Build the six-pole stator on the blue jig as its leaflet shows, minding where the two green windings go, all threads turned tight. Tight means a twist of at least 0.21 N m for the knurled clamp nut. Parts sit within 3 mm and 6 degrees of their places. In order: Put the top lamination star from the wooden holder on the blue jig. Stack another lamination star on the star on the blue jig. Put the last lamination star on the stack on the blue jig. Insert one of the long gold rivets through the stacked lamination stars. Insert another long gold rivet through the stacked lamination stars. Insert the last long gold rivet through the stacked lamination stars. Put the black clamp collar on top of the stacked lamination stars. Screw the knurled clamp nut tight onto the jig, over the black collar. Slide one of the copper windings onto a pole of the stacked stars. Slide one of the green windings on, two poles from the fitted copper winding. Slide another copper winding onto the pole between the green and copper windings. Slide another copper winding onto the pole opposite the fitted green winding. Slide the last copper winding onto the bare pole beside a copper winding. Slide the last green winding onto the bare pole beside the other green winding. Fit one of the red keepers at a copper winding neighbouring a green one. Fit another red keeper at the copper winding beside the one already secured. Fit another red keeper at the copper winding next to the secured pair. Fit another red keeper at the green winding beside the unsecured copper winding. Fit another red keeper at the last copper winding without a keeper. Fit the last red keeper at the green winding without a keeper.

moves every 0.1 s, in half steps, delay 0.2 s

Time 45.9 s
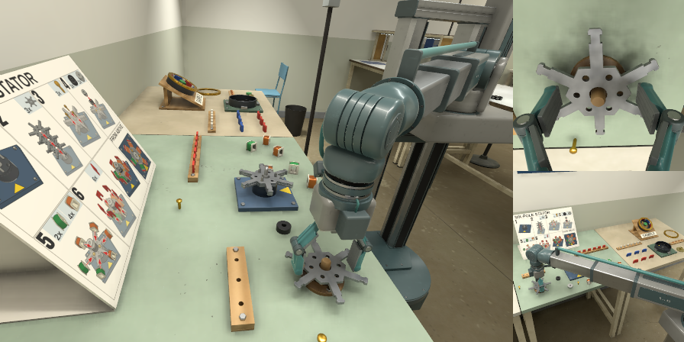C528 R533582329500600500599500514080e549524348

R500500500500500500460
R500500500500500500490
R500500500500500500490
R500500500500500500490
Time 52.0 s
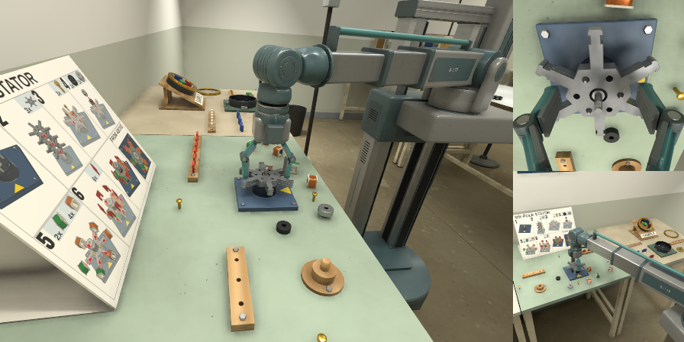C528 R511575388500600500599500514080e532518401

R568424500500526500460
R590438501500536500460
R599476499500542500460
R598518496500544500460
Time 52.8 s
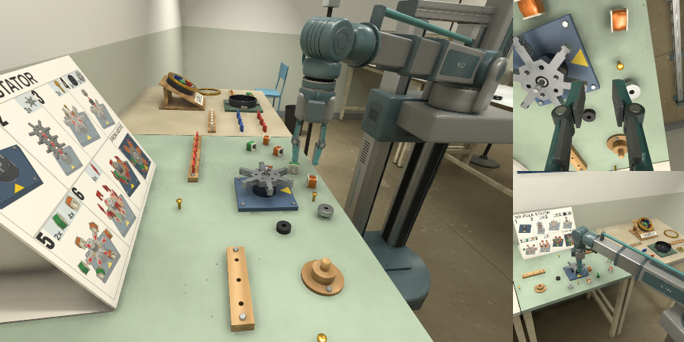C528 R533564387500600500598500480025e553509402

R516530494
R506514496500508500500
hold
hold
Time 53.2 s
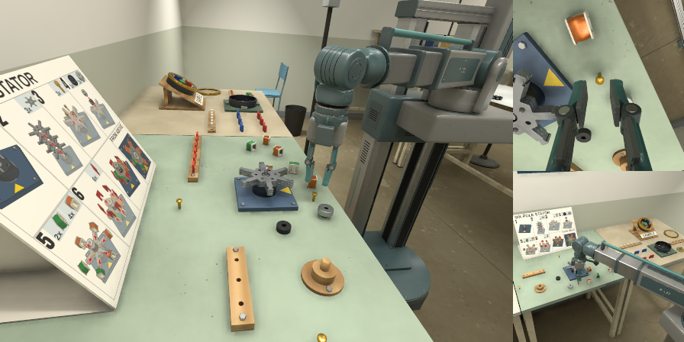C528 R540574386500600500593500463025e559518401

hold
R500514500
R500528500
R500538500
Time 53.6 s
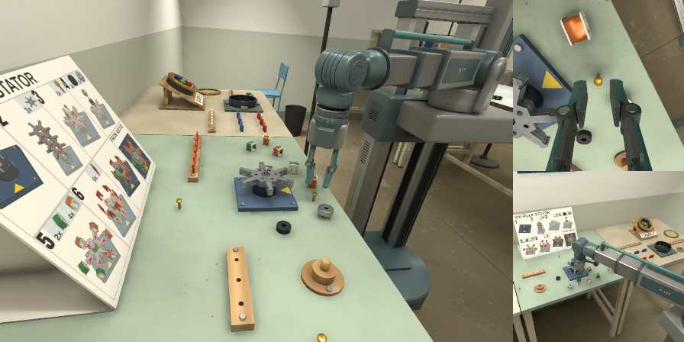C528 R540574386500600500592500462025e560518401

R500538500
R500526500
hold
hold
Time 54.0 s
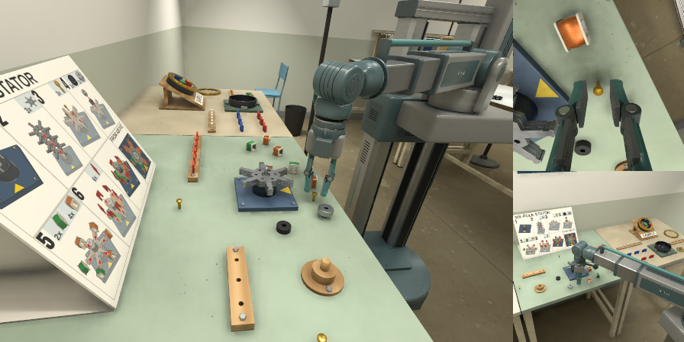C528 R540581386500600500592500462025e560523401

R500502500500498500475
hold
hold
hold
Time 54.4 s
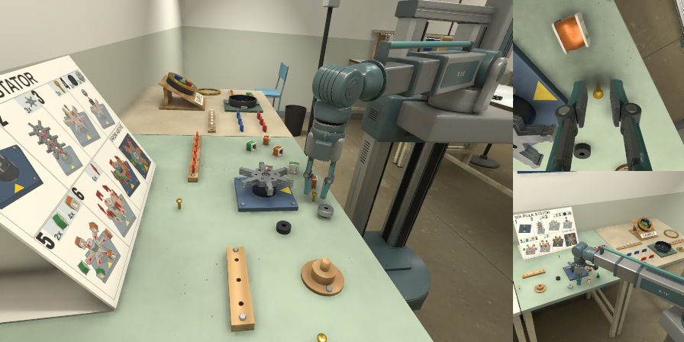C528 R540581386500600500593500462025e560524401

hold
hold
hold
hold
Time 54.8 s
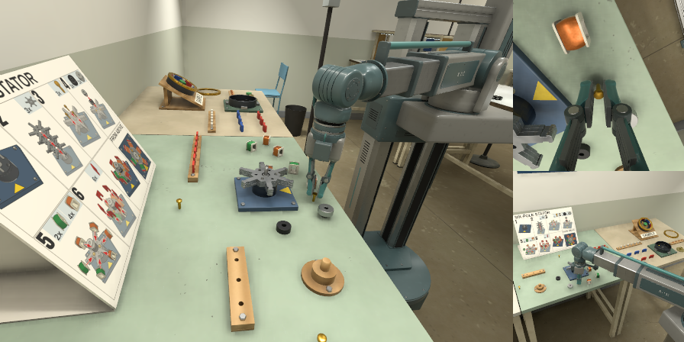C528 R540582386500600500593500463010e560524401

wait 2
R500488500
R499474502
R495450502
R489432504
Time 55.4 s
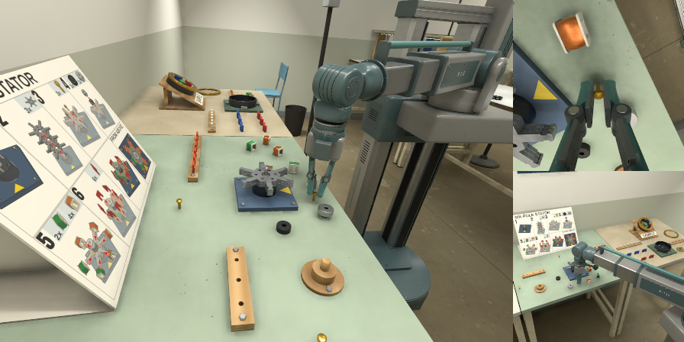C528 R540581386500600500593500463010e560524401

R472424509
R451428515
R426448524
R408470529
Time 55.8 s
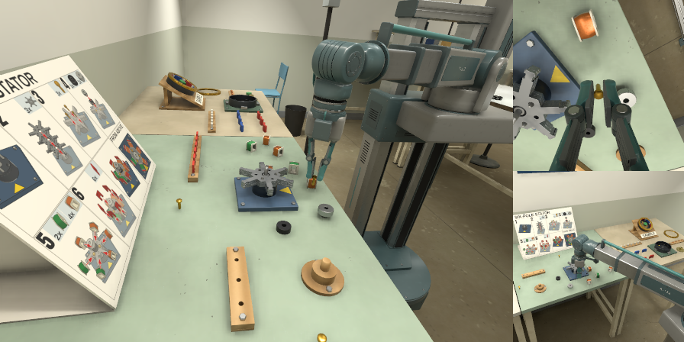C528 R537569387500600500593500463010e558515401

R400492532
R407504531
R428510523
R451510517
